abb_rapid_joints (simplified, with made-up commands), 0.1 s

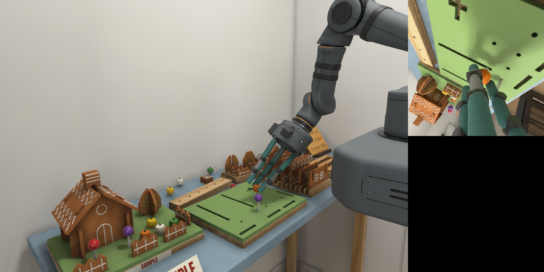R joints 104 -93 53 116 86 44 -84, 450 -51 85, 34 55 -76, -39 -65 -65, 31. Torso joints 857. Base. Camera -9 572 381, 72 -66 -19, -68 -73 -4
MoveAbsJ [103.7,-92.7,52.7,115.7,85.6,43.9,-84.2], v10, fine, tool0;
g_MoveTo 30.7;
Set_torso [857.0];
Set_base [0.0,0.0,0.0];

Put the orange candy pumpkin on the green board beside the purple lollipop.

MoveAbsJ [103.0,-92.1,53.2,121.7,91.5,45.2,-94.1], v300, fine, tool0;
g_MoveTo 26.9;
Set_torso [854.0];
